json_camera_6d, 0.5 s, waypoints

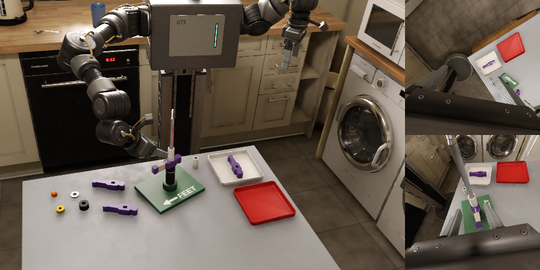R -142 47 1363, 55 27 79, 63 49 -60, 50. L 308 -265 1468, -7 81 58, -44 50 -74, 110. Camera 1050, 7 -81 -58
{"right": {"position": [-0.142, 0.047, 1.363], "rotation": [0.554, -0.827, -0.099, 0.627, 0.493, -0.604], "gripper": 0.050}, "left": {"position": [0.308, -0.265, 1.468], "rotation": [0.894, 0.314, -0.321, -0.443, 0.499, -0.745], "gripper": 0.110}}

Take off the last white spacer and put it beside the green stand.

{"right": {"position": [-0.105, 0.060, 1.407], "rotation": [0.546, -0.833, -0.093, 0.640, 0.486, -0.595], "gripper": 0.050}, "left": {"position": [0.307, -0.265, 1.468], "rotation": [0.894, 0.314, -0.321, -0.443, 0.499, -0.745], "gripper": 0.110}}
